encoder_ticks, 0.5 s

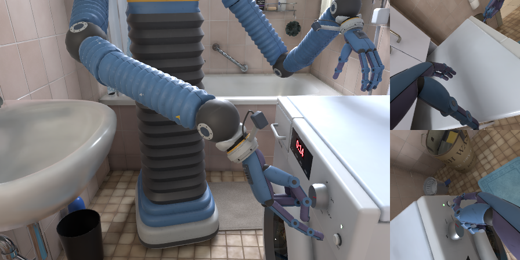R joints 63 6 -77 47 78 -32 116, 968 178 804, 23 95 -23, 47 -31 -83, 0, tips 35 90 107, 30 118 142, 5 31 68, -9 29 61. L joints 7 35 12 118 37 -89 7, 603 508 910, 0 0 -100, -100 0 0, 116, tips 15 27 139, 23 -111 142, 6 -111 142, -11 -111 137. Torso joints 439. Camera 1362 -135 1135, -90 18 -40, 20 98 -2
2763,2118,1177,2579,2935,1680,3363,0,35,90,107,30,118,142,5,31,68,-9,29,61,2129,2452,2187,3392,2464,1031,2127,116,15,27,139,23,-111,142,6,-111,142,-11,-111,137,439

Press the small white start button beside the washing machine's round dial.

2762,2224,1164,2731,2897,1665,3441,0,35,90,108,30,118,142,5,30,68,-9,29,61,2129,2452,2188,3390,2466,1032,2126,116,15,27,139,23,-111,142,6,-111,142,-11,-111,137,438
